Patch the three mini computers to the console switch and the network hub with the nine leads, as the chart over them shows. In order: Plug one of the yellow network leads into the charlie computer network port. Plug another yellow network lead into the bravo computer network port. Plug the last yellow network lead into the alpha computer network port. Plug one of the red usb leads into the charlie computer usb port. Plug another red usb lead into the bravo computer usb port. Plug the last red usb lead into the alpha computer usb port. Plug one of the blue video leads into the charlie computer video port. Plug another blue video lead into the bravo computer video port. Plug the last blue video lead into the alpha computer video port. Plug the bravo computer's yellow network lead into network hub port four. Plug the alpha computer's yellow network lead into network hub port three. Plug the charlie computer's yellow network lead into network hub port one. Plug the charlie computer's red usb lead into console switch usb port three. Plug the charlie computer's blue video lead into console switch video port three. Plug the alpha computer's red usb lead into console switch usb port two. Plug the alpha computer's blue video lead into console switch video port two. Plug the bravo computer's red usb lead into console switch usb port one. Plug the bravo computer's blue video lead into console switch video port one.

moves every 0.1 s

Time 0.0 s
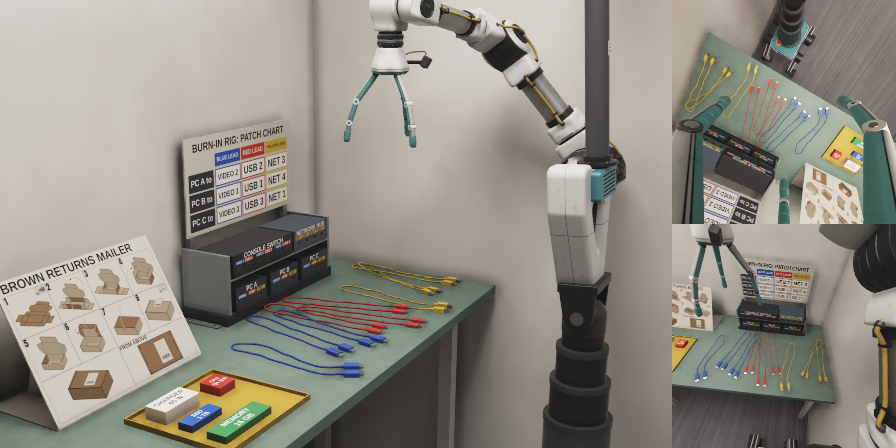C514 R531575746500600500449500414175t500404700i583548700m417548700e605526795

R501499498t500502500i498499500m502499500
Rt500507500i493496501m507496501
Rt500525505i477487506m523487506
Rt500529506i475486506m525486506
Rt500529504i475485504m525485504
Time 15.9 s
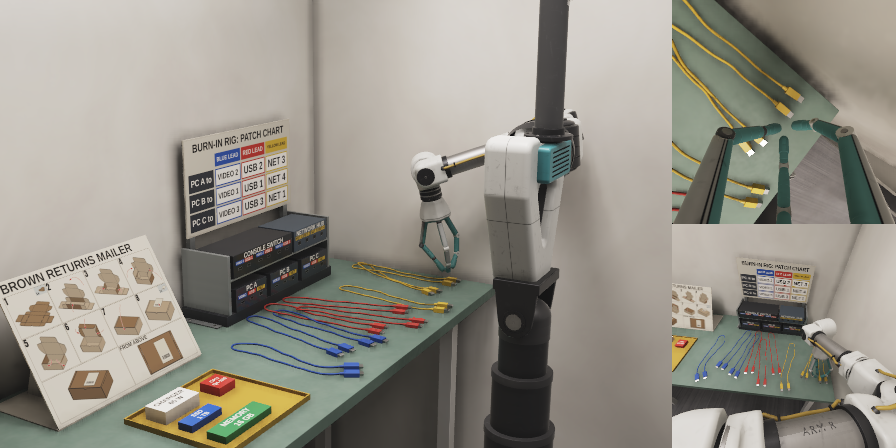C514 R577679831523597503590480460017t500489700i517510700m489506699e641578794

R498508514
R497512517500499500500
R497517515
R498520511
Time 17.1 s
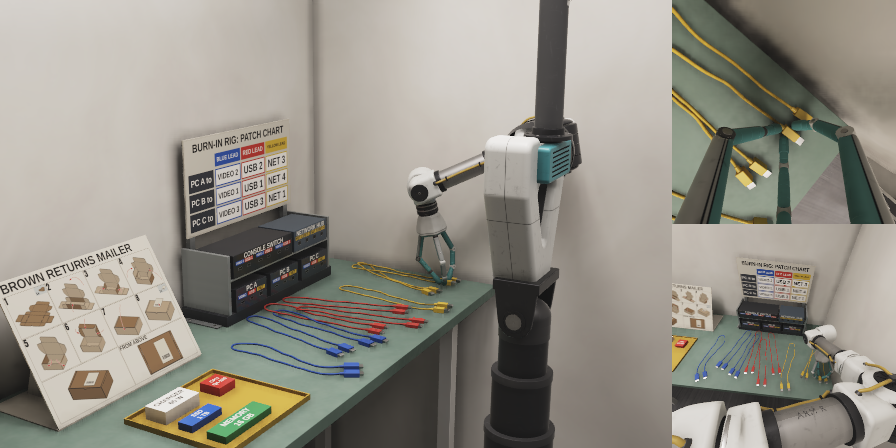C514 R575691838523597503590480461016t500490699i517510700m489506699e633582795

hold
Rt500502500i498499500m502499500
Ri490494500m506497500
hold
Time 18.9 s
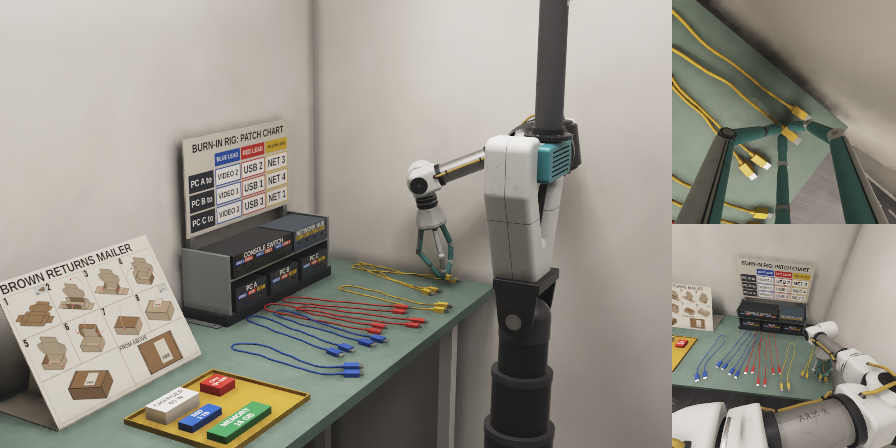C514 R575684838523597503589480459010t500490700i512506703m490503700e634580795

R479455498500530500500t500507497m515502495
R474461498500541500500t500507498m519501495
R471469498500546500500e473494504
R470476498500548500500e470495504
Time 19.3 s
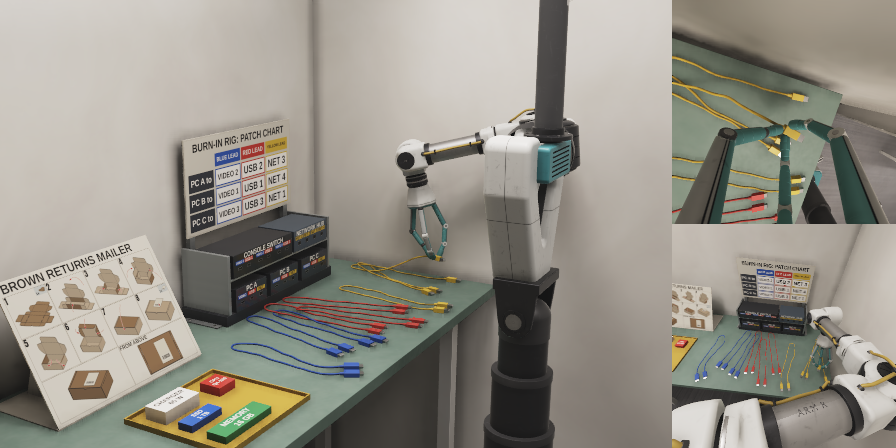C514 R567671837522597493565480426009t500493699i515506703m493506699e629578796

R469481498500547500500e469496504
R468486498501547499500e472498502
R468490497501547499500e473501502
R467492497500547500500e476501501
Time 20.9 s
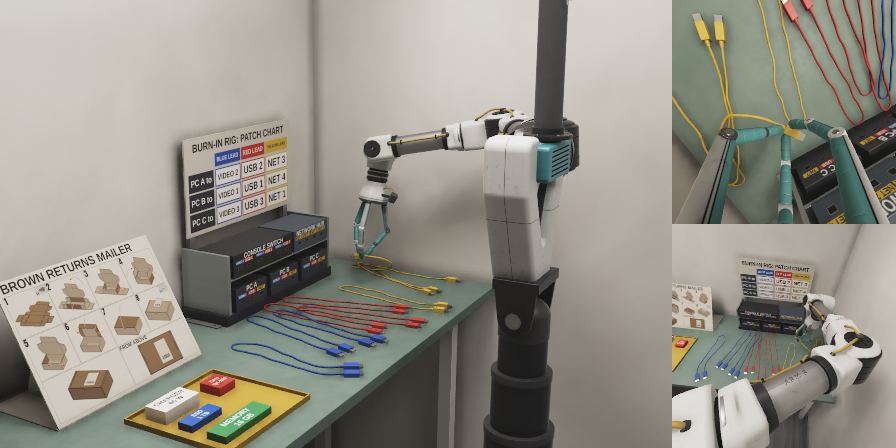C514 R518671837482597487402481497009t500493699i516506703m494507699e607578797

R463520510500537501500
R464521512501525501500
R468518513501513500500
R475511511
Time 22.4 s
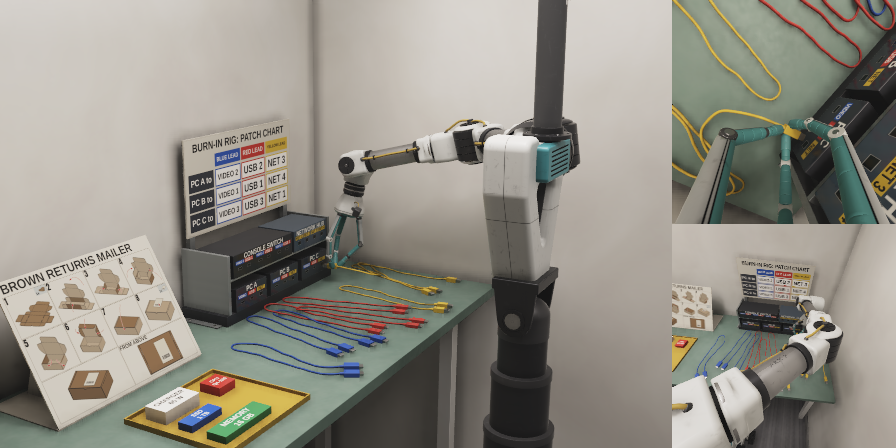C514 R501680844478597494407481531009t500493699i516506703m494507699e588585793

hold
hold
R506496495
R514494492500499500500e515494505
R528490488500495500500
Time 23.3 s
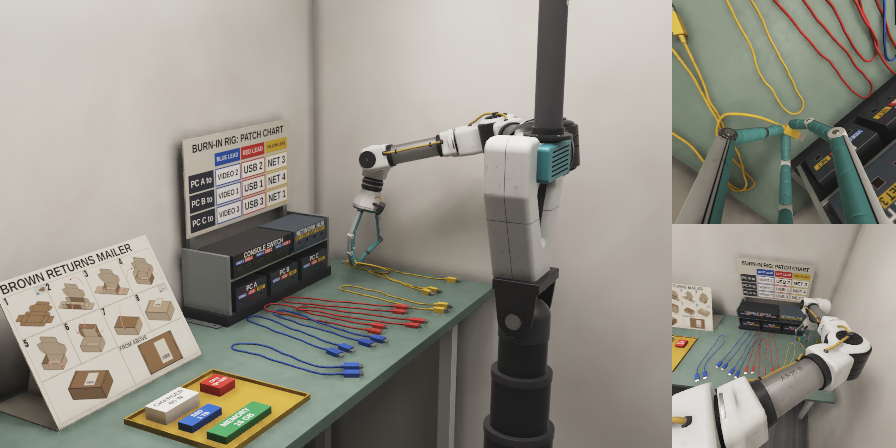C514 R516676840480597490402480508009t500492699i515506703m493506700e605581797

R534491495499455500500t500496501m503490500e504498501
R531492496499455500500t500499500m509494498
R531492497500455500500t500504499m516500496
R531493497500455500500t500509497m521506493
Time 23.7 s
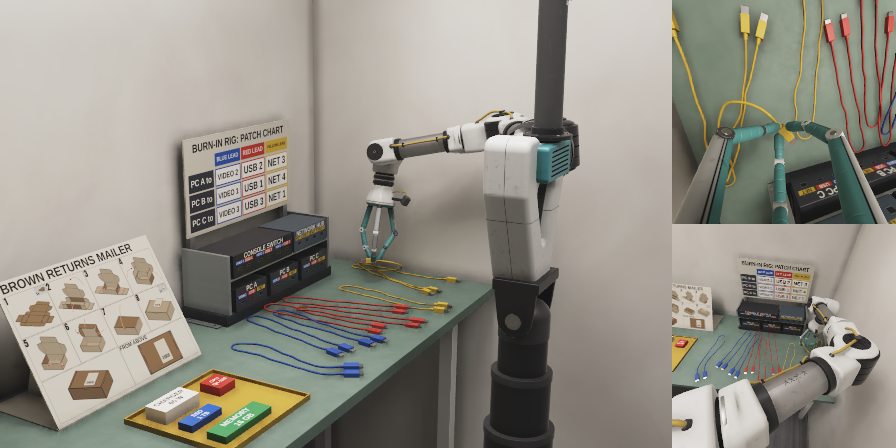C514 R527673838488597480412480457011t500487701i510503702m489498701e608580797

R531494497500455500500
R531494497500455500500
R530494497500455500500t500502500m504501498e501498500
R530495497500455500500t500502500m505500497
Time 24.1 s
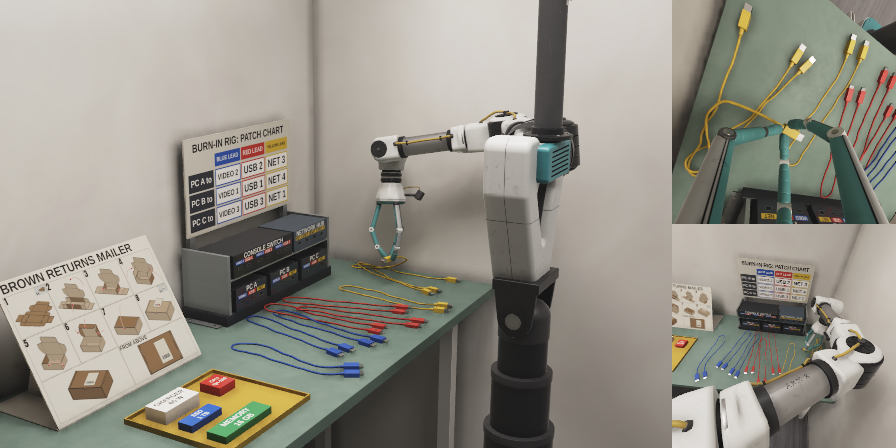C514 R539672837499597477446480418009t500491699i514505703m493504700e610580797

R531495497500455500500m506499496
R531496497500455500500t500503500m511499496
R532497497500456499500t500504499m514499496
R531498497500456499500m517499496
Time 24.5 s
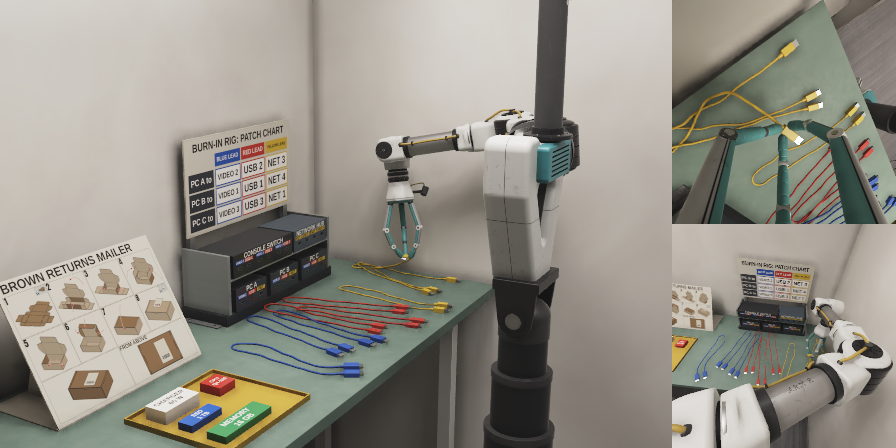C514 R550671837511597479495480402009t500491700i513505703m491503699e615579797

R531498497500456500500e518497500
R531499497500455500500
R532500497500455500500t500500499m503500499
R532504496500455500500t500501499m505499499
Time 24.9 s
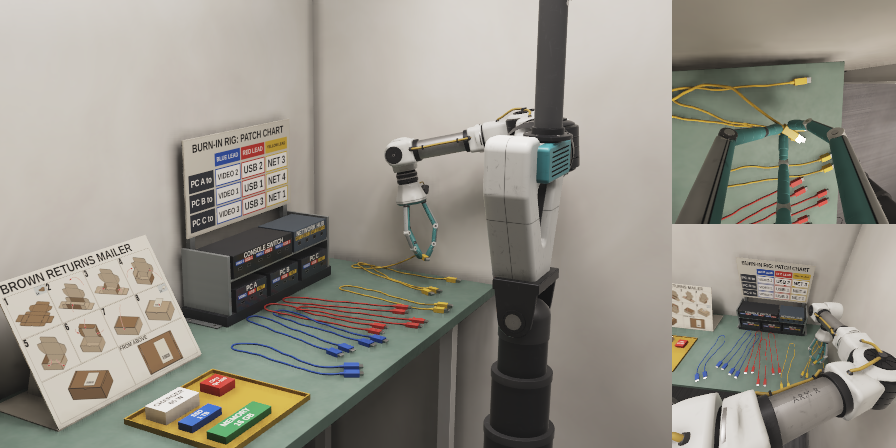C514 R561671837520597488546480413009t500491700i514505703m492503700e623578797

R532508497500455500500t500502498m507499498
R531517497500456500500t500503498m512500497
R529526497500460500500t500505499m516501496
R522535497500471500500t500506499m519502494
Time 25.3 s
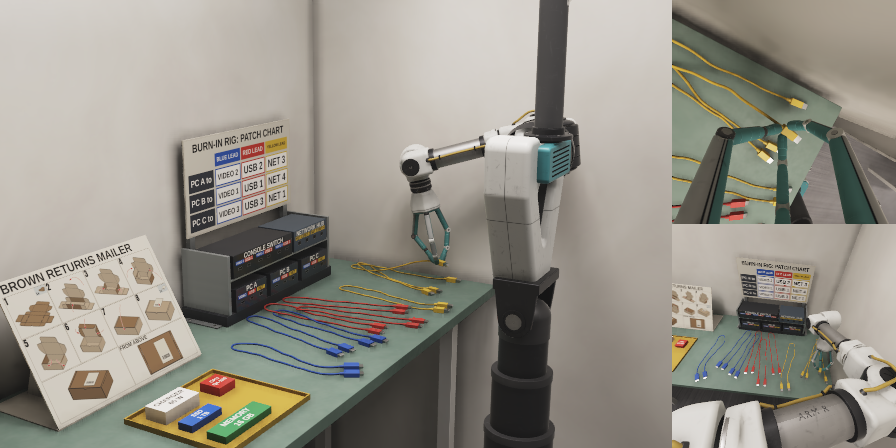C514 R572677838523597500583480448009t500490699i513505703m491502700e633579795

R514538497500483500500
R506532498
R502522498
R501511499
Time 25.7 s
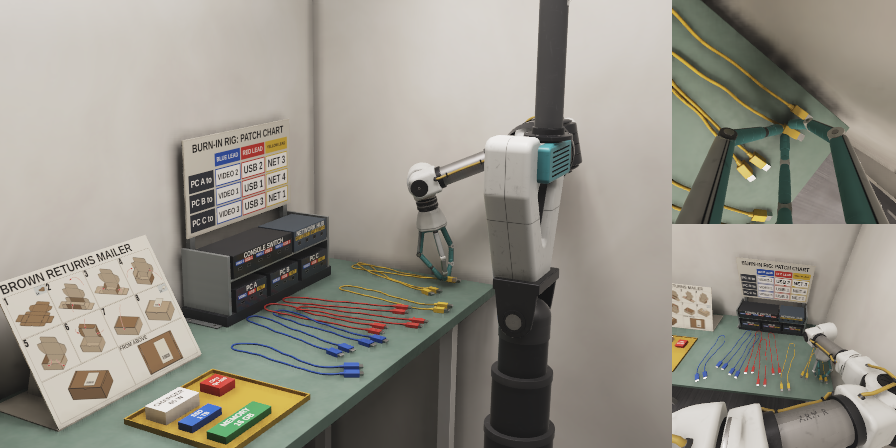C514 R576688837523597503590480461009t500492699i515505703m494505700e634582795

hold
hold
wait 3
R499498498
R499498499
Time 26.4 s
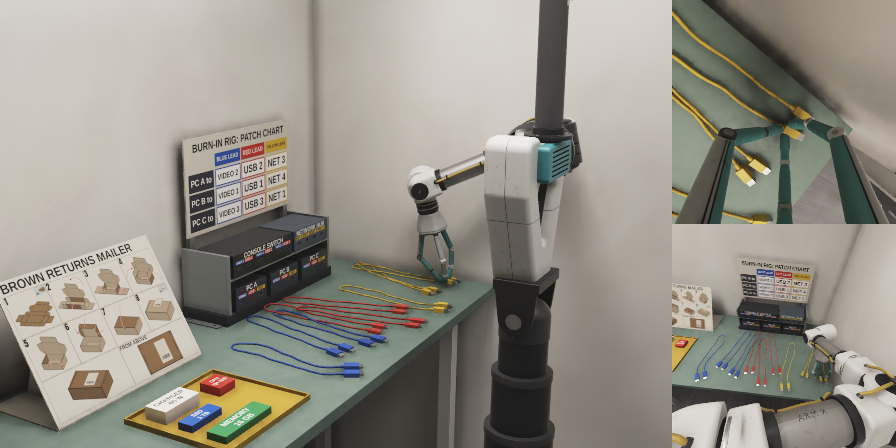C514 R576690837523597503590480460009t500492699i515505703m494505700e634582795

hold
hold
hold
R500499498t500497500i503502500m495503500
Rt500495500i505503500m491505500
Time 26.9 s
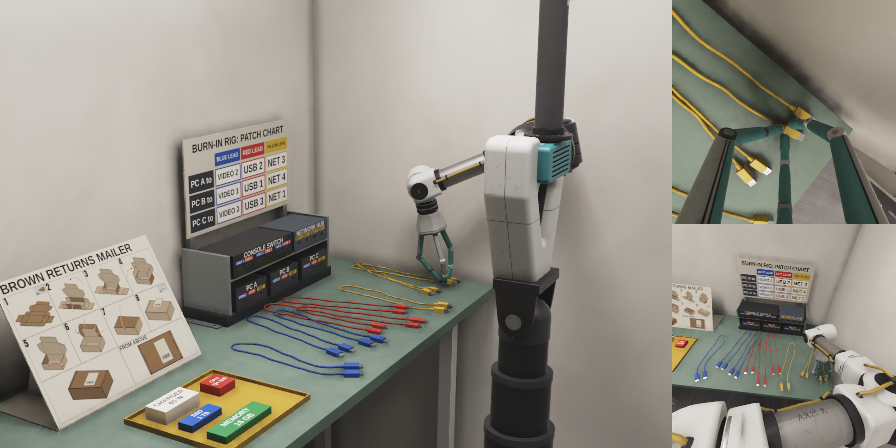C514 R575690838523597503590480460010t500492699i516505703m493506700e634582795

Rt500493500i506503500m488507500
Rt500494500i503502500m494503500
Rt500498500i499499500m502499500
Rt500503500i497499499m506496500
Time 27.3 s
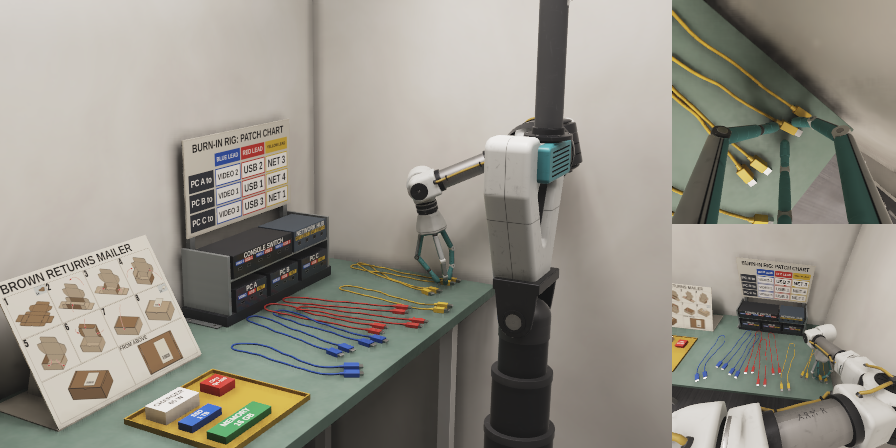C514 R575690837523597503590480460025t500484699i520508703m484511700e634582795

Rt500504500i497500498
Rt500504500i498501498
hold
hold
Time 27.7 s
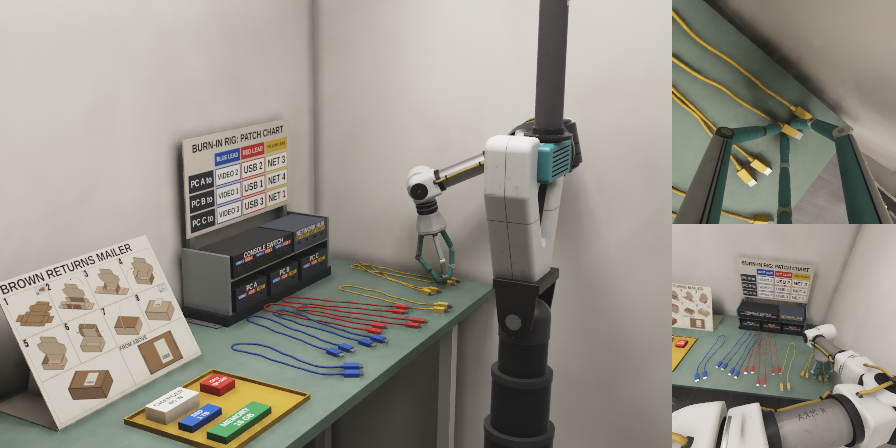C514 R575690837523597503590480460016t500489699i517508701m489508700e634582795

hold
R501494499
R501489498e501495500
R501480495500499500500
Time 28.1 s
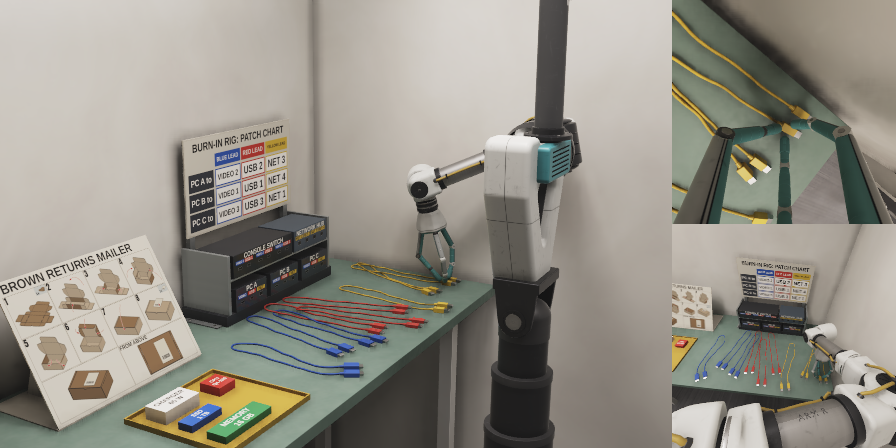C514 R576688837523597503590480460016t500489699i517508701m489508700e634582795

R501474491
R502474485i500501499m500499500
R504478481
R504486482
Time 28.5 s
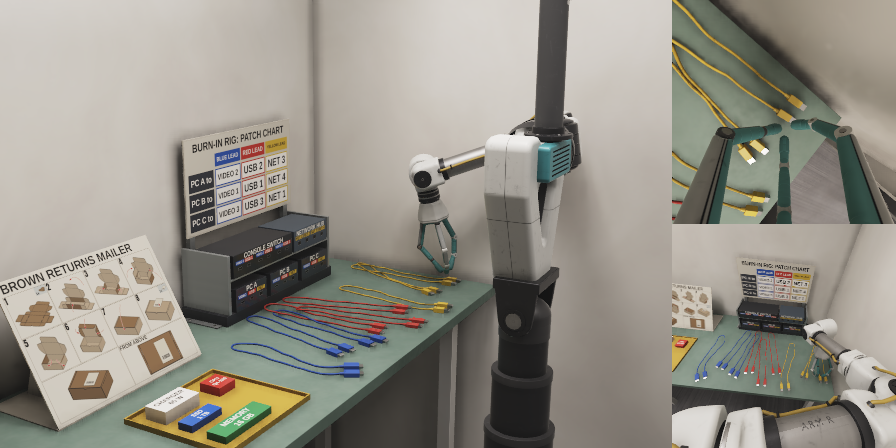C514 R576680833523597503590480461016t500489699i517509700m489507700e638579794

R503492486i500501499
R501497491
R500498495
hold
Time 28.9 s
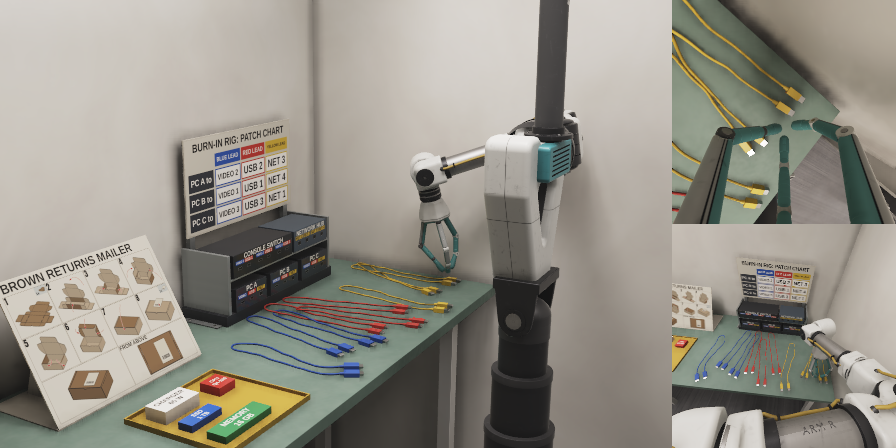C514 R577679830523597503590480461016t500489699i517510699m489507700e640578794

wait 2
R500500503500499501500
R499503508500498501500
R498507513500495500500
R498512516500492500500
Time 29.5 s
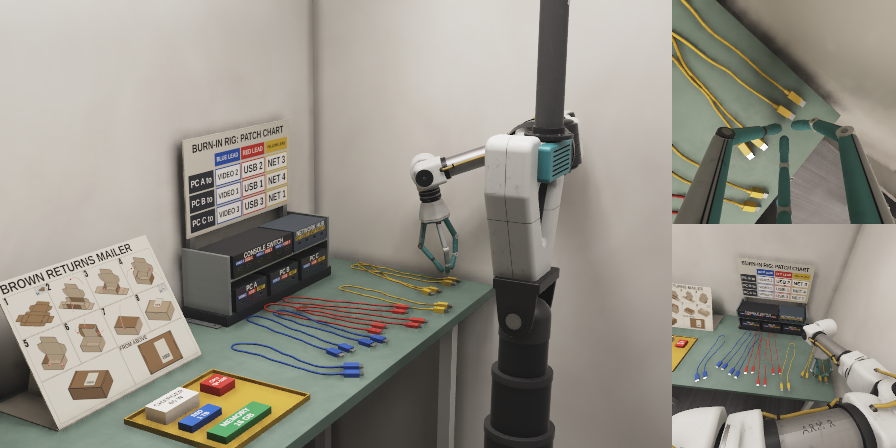C514 R576680833523597503591480463016t500489699i517510699m489507700e639579794

R498517514500491500500
R499520510501493500500
R499520505
R499517501501498500500
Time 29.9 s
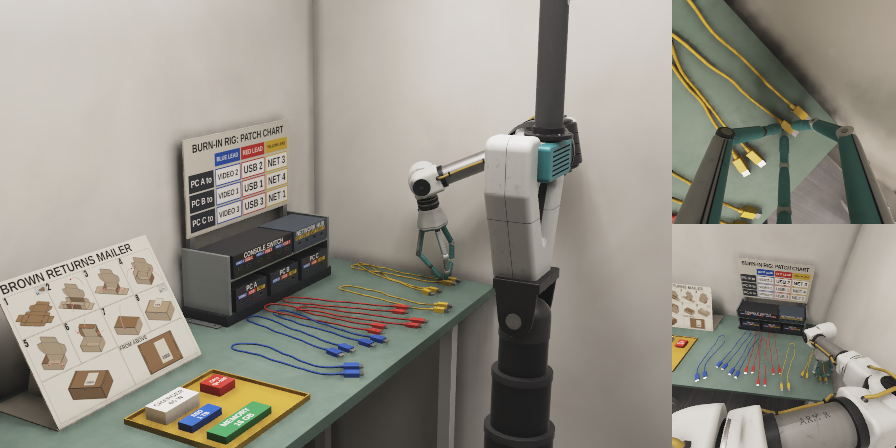C514 R576687837523597505594480471016t500489699i517510699m489507700e636581795

R500512500
R501507499
R500503499
Rt500499501
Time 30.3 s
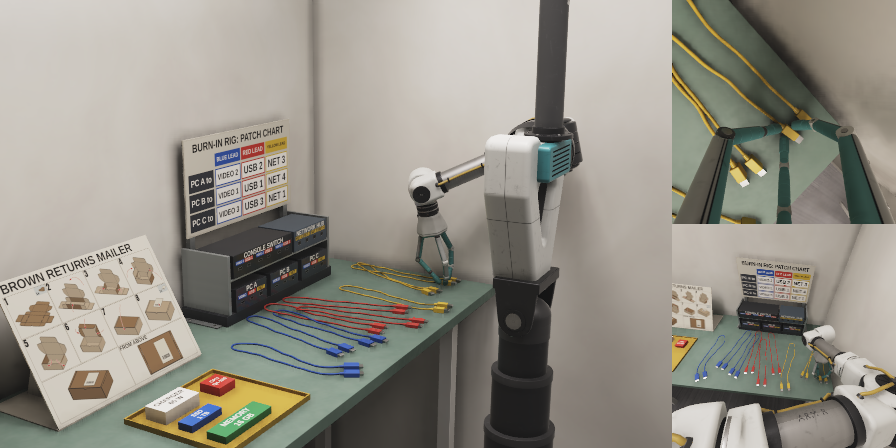C514 R575691838522597506594480472016t500490699i517510699m489507700e635582795

hold
Rt500498501
R501499498t500497501
Rt500496501
R500499499
R500499500t500496501
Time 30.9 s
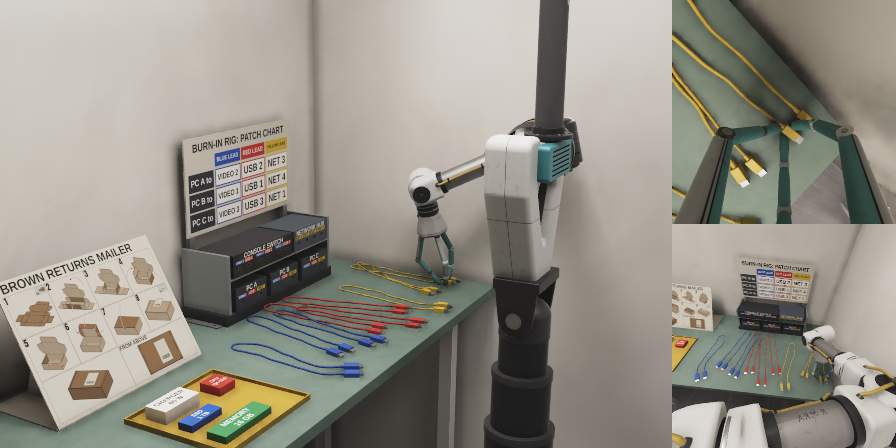C514 R575691838522597506594480472016t500489700i517510699m489507700e635582795

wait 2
Rt500497501
Rt500498501
hold
Rt500499500i490495500m505497500
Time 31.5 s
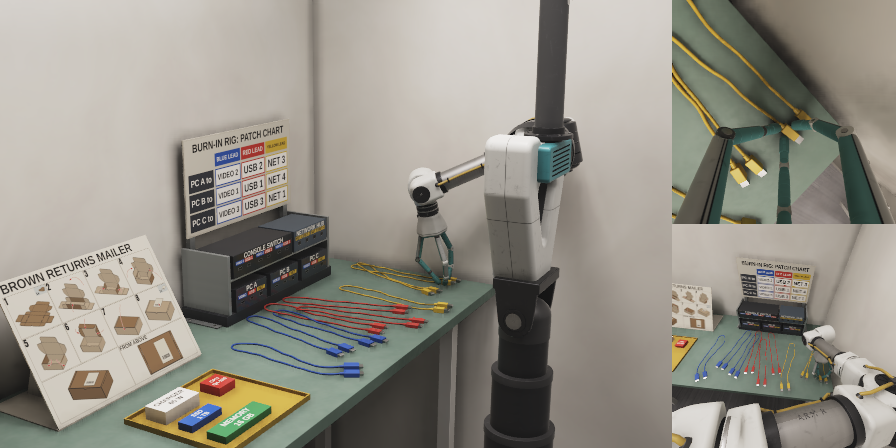C514 R575691838522597506594480472016t500489700i517510699m489507700e634582795

Rt500504500
Rt500506500i489494500
Rt500508500i485491497m508496498
Rt500509499i482488495m512494497
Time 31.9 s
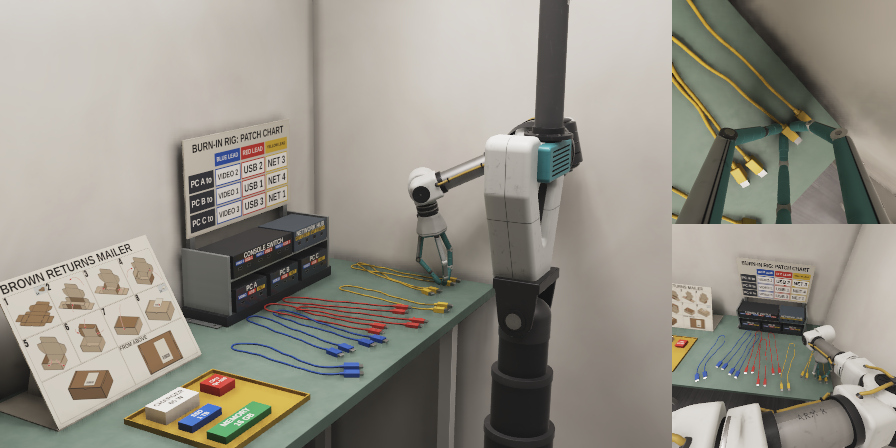C514 R575691838522597506594480472011t500491701i513509702m490505701e634582795

Rt500509497i479486492m515493495
Rt500509496i478485491m518493494
Rt500509494i479484490m520493491
Rt500507494m521494491
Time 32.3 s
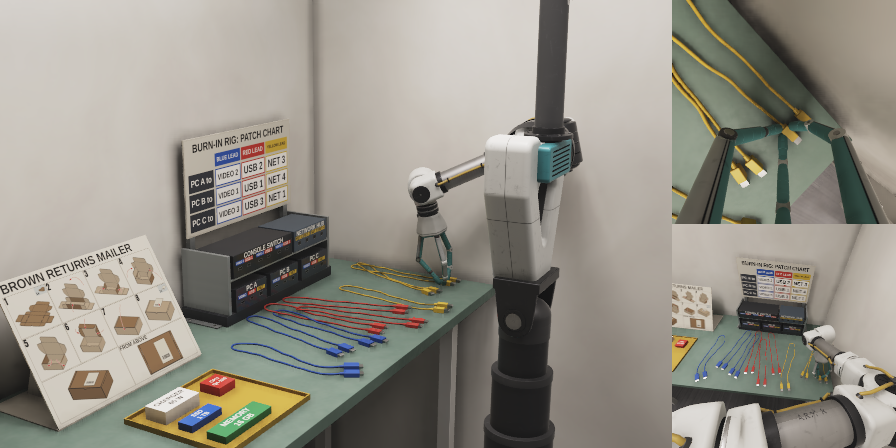C514 R575691838522597506594480472009t500490699i513507702m492502700e634582795

hold
hold
hold
hold
R499494499
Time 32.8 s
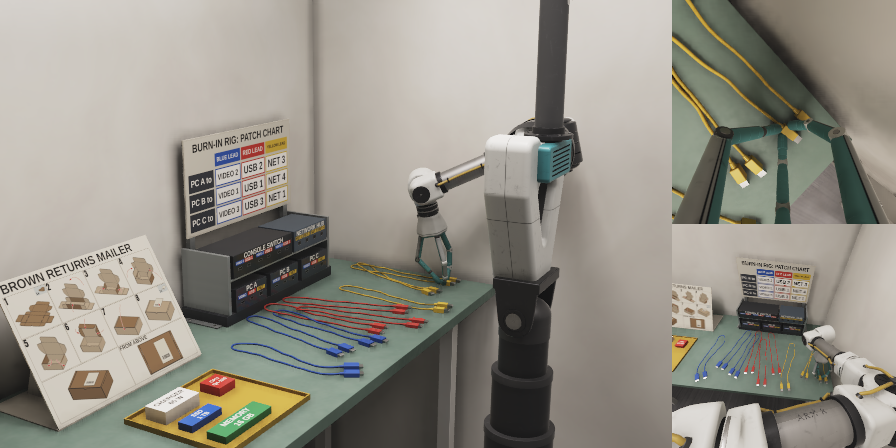C514 R575691838523597506594480472009t500489698i514505702m492502700e634582795

R499487499e500493501
R497475499500502501500
R494464498500505501500
R487457498500516500500
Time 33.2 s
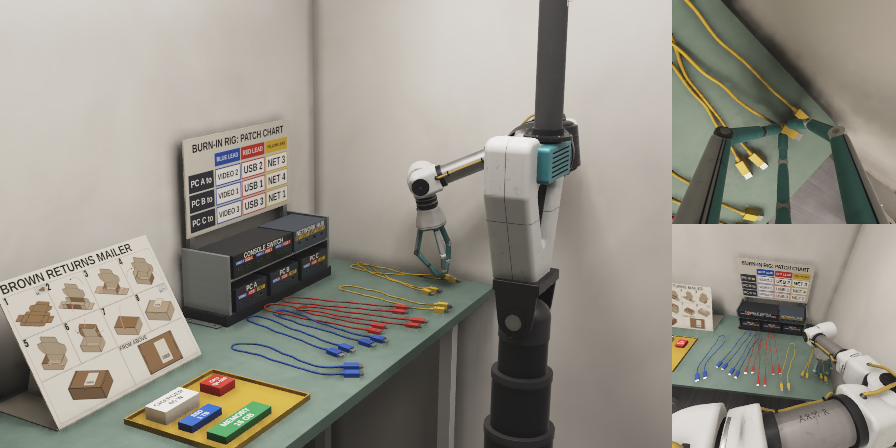C514 R574685838522597505593481470009t500490698i515503702m493502700e635579795

R481456498500528500500
R475462499499539499500
R474469498499544499500
R473477498499546499500
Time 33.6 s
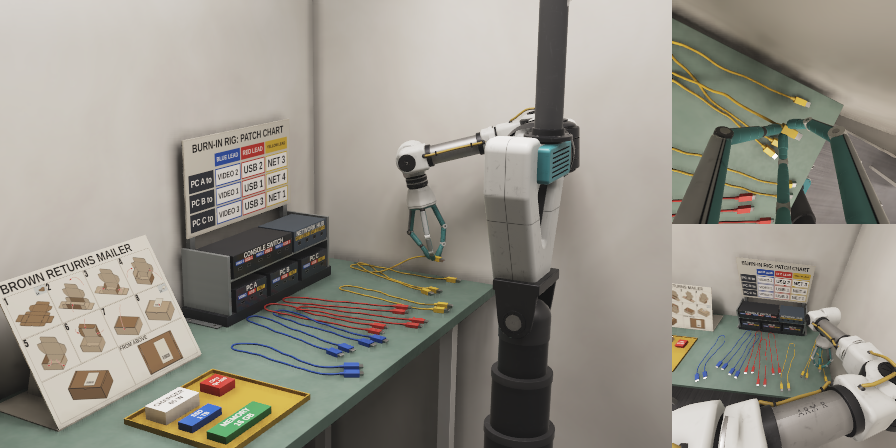C514 R567672837523597496574480436009t500490698i515503702m493502700e629577796

R472482498500546500500
R470485498500545500500e471496502
R470488498500545500500
R469490498500545499500
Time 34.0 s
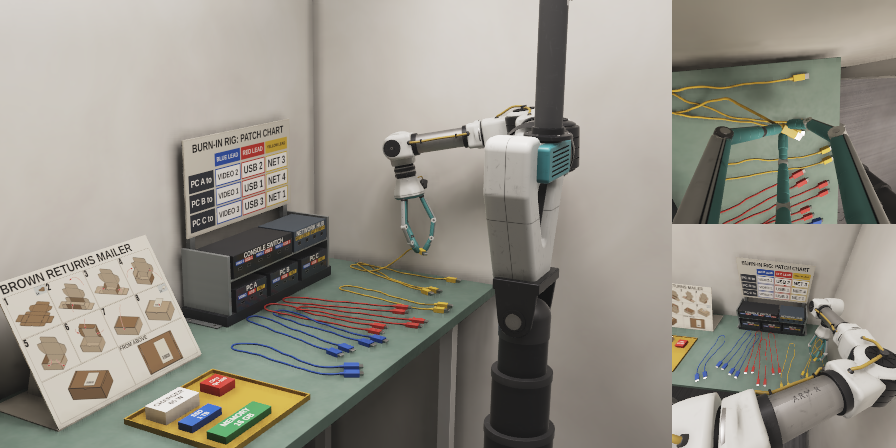C514 R556666837517597484531480407009t500490698i515503702m493502700e620576797

R469493497500545499500
R469495497500545500500
R470497497501545500500
R470498498501546500500e486502500
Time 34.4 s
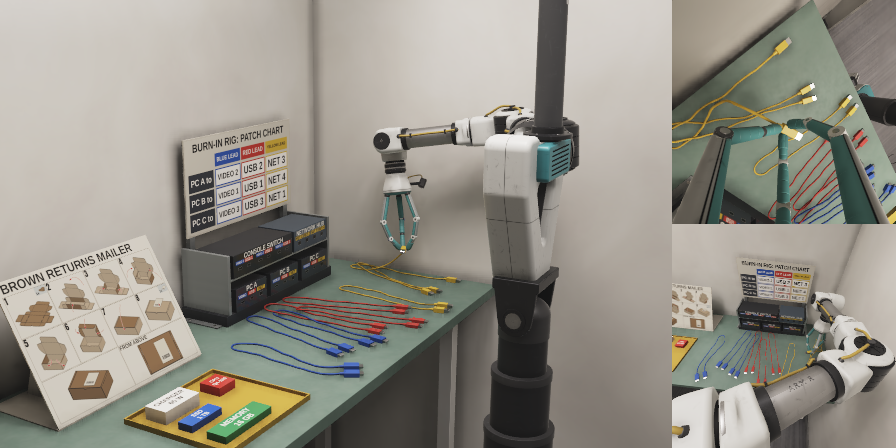C514 R545665836508597477479479404009t500490698i515503702m493502700e613577797

R470500497500546500500e487500500
R469501498500546500500e487499500
R470502498500545500500
R470504498500545500500
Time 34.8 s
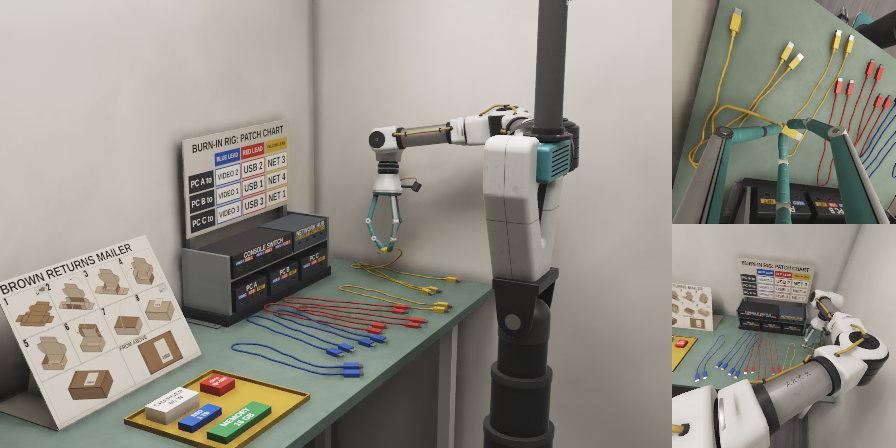C514 R533666836495597477432480429009t500490698i515503702m493502700e610576797

R471506499500545501500
R470508500500545501500
R470509500500546501500
R470511501500546500500e490503499
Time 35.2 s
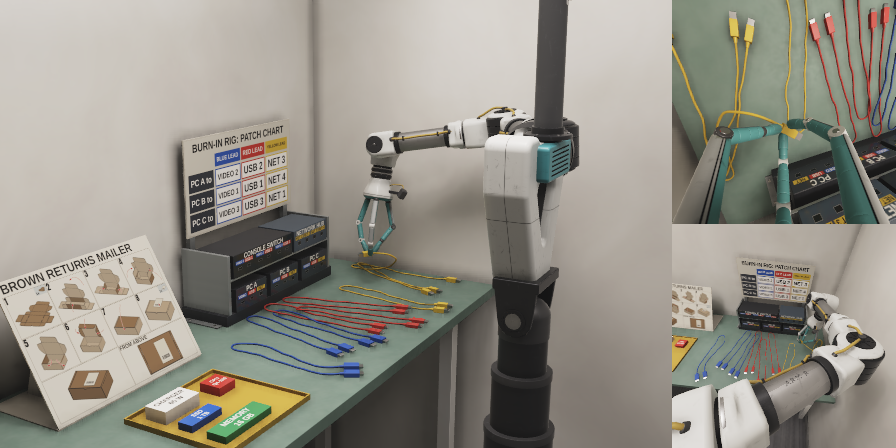C514 R522669836484597482406479474009t500490698i515503702m493502700e609578797

R469514503500546500500
R466517507500542500500
R465520509500535500500
R466520512500523500500
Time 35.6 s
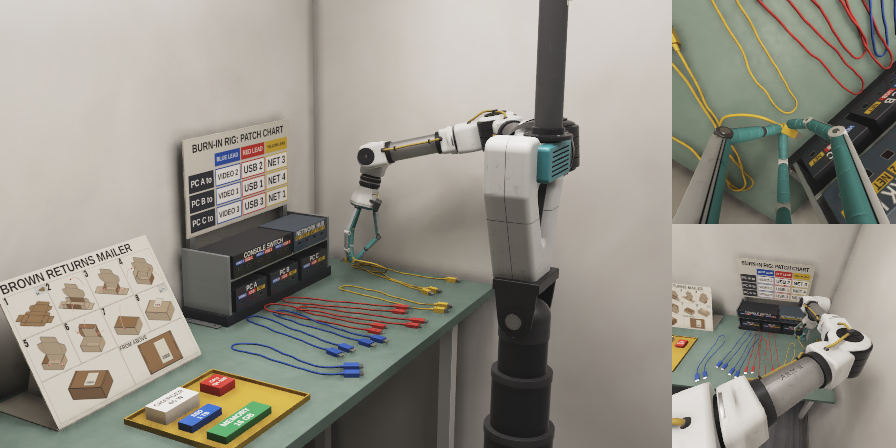C514 R510675840478597492405480523009t500490698i515503702m493502700e602580796

R469517512500512501500
R477511510
R484505507
R492501503501500500500
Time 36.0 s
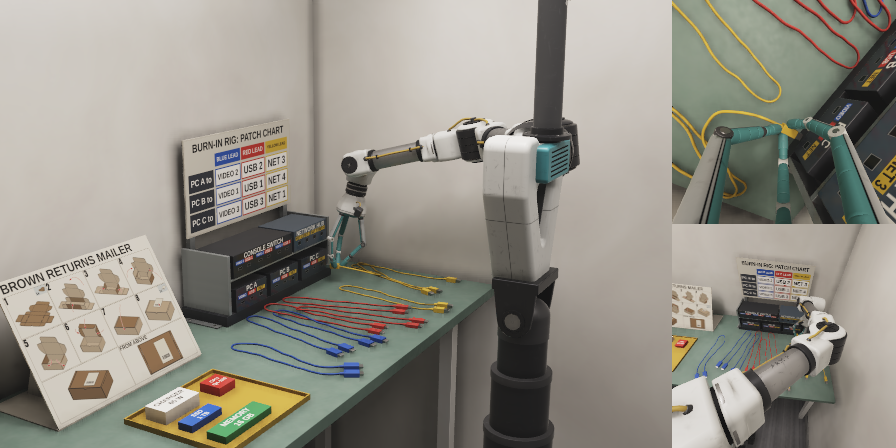C514 R501680844476597494408480533009t500490698i515503702m493502700e589584793

hold
hold
hold
hold
hold
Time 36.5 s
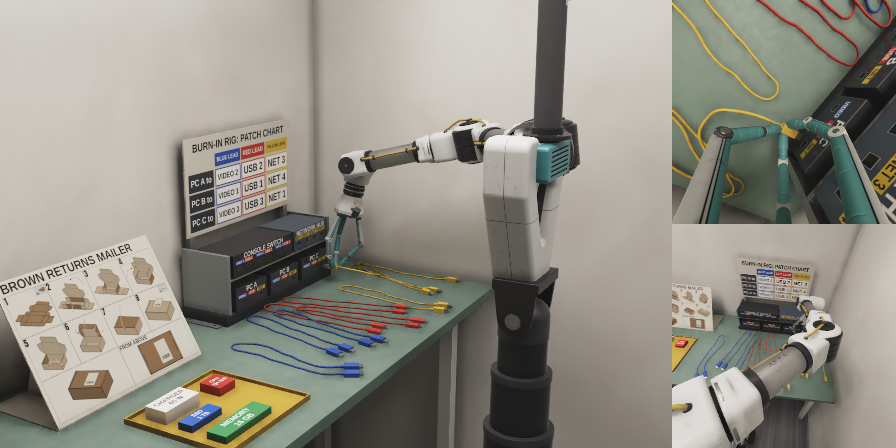C514 R500680845477597494408480533009t500490698i515503702m493502700e588584793

hold
R502498498
hold
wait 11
R501498498499503502500
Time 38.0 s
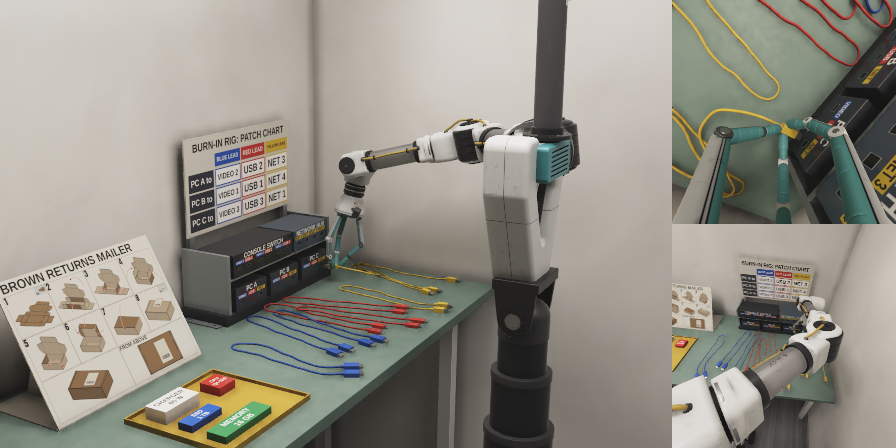C514 R500680845477597494408480533009t500490698i515503702m493502700e588584793

R501498498498506503500
R501498499497509505500
R500497499497509505500
R500498499497509506500e507500502
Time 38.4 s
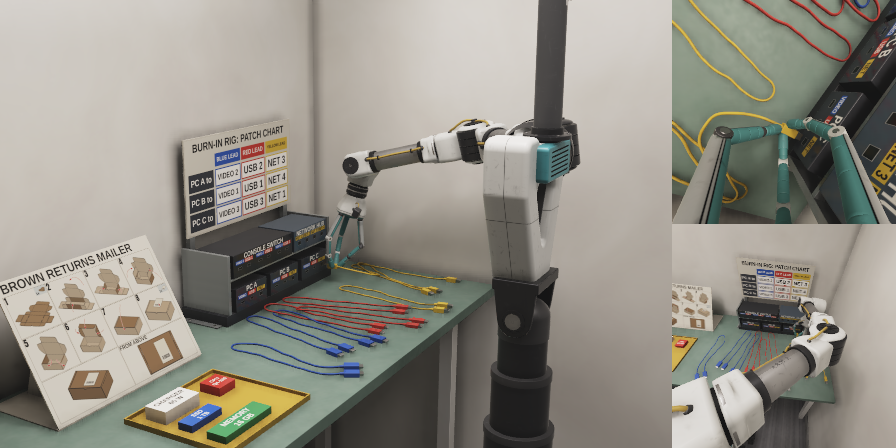C514 R500680845472596494412477541009t500490698i515503702m493502700e591585794

R500498499498509505500
R498498499499506504500
R497498500
R496498501500501501500
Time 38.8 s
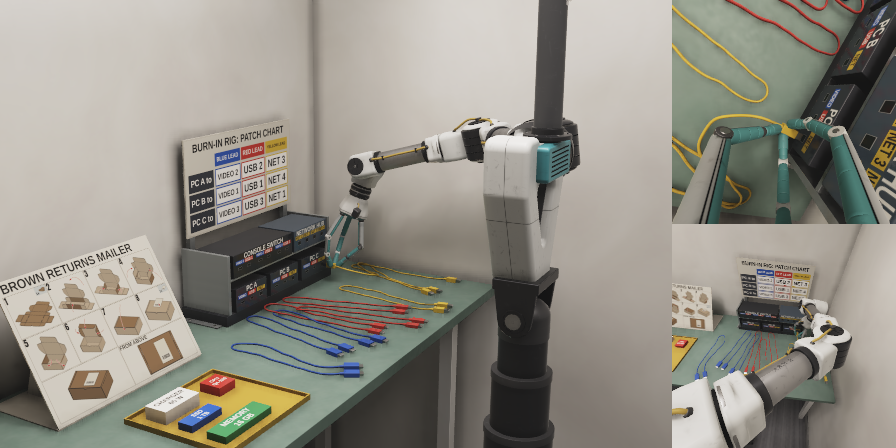C514 R499680845467594494417473548009t500490698i515503702m493502700e593584795

R496498501
R496498501500500501500
R496498500501500502500
R495498501502500503500
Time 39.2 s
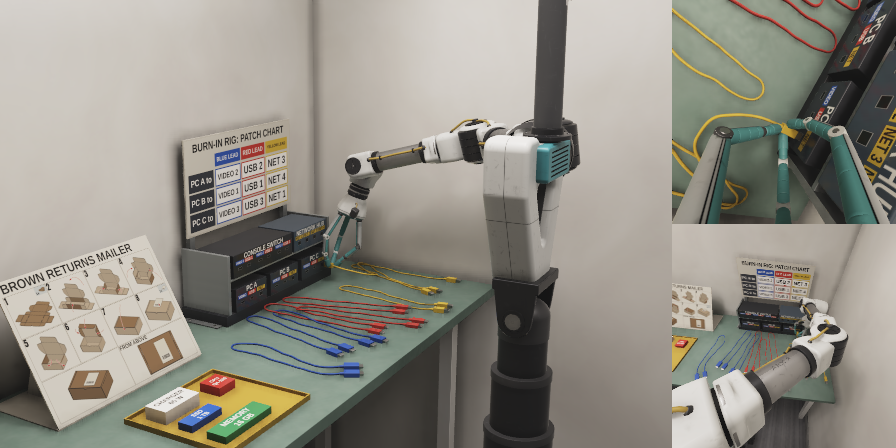C514 R497680846466594494417473548009t500489698i515503702m493502700e592585794

R493497502503500504500
R492497503
R490497503
R489498503
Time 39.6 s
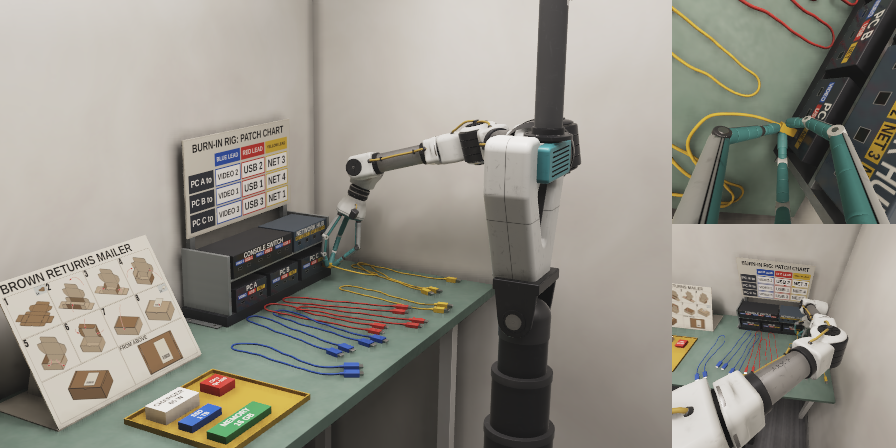C514 R496680848463593496418470548011t500487698i516500701m494500699e591585794

R487497504t500508502i485508496m500506501
R488497504t500508503i480510494m500510501
R488498503i479510494m501515502
R492500502i476507492m503512500
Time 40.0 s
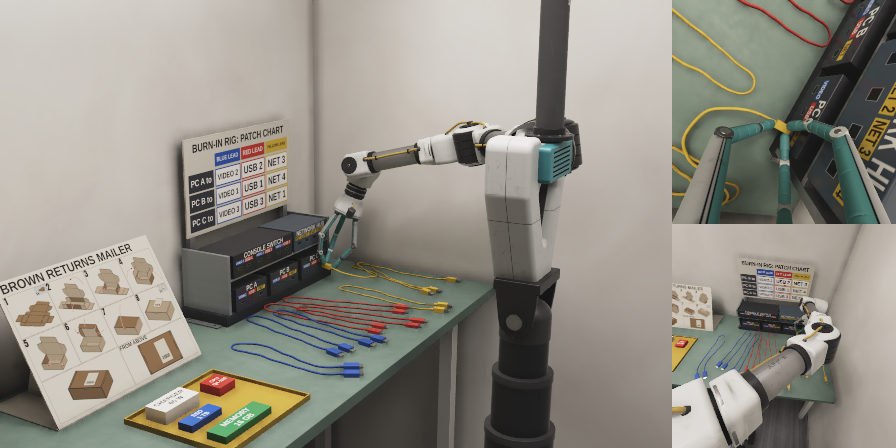C514 R494680848464593496417470548017t500478705i512505700m492506700e587586792

Ri472505491m505508499
R497500500i470503491m507505499
R500500499
R504501498
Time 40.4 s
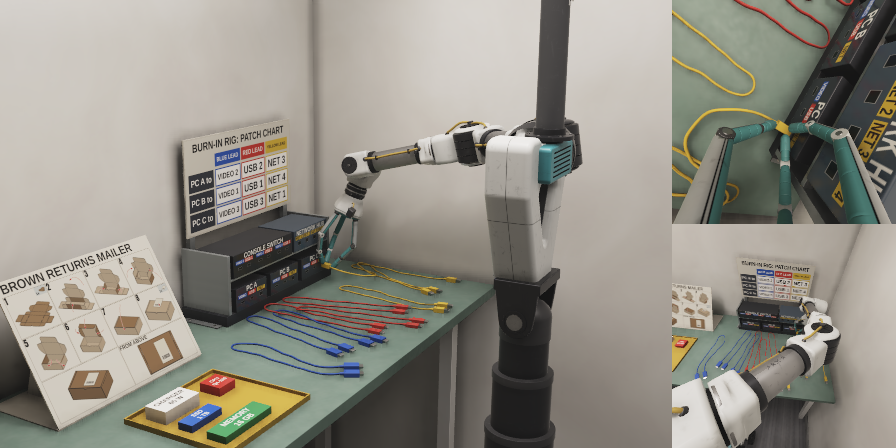C514 R494679848463593496417470548017t500482704i511510700m491508701e588586793

R505502497
R504502497
R503502498i496489498m504489498
Rt500507499i495480495m506486496
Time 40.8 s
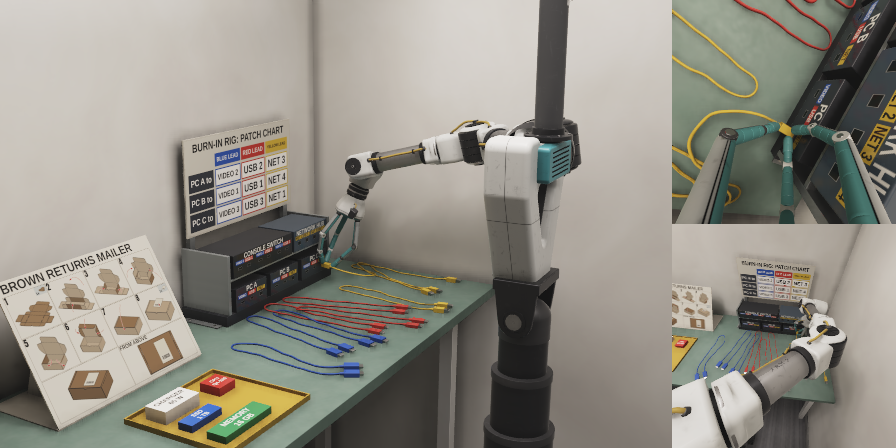C514 R495679847463593496418469547018t500486703i510514701m491511701e592585794

Ri491473493m506488497
Ri487472490m503501499
Rt500517493i485478491m504495498
Rt500520492i481486492m504493498
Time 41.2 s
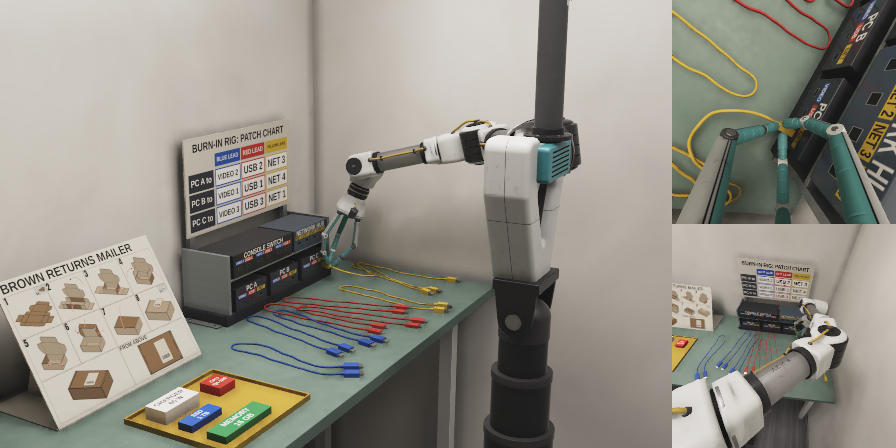C514 R495679847462592496418468548011t500486704i513496698m492501700e592585794

Ri477496493m505492497
Ri474503495
Rt500517494i474506495m505497498
Ri475507496
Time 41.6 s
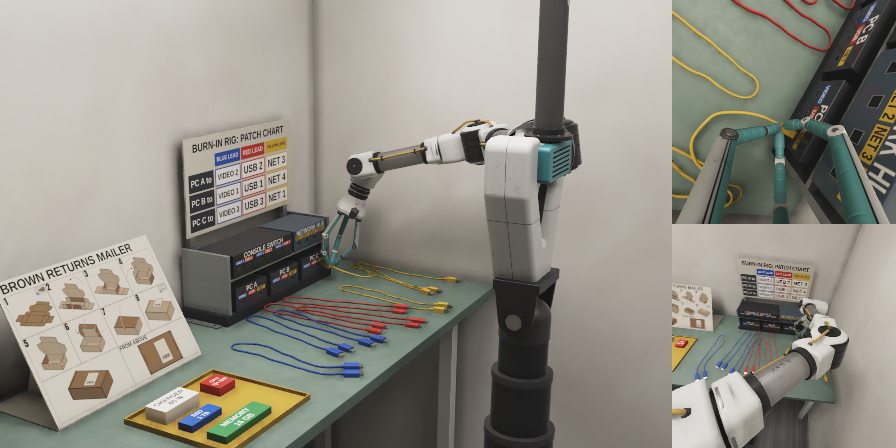C514 R496679846462592496418469548008t500490702i511499699m492496699e592585794

hold
hold
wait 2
R496502503
R493501505
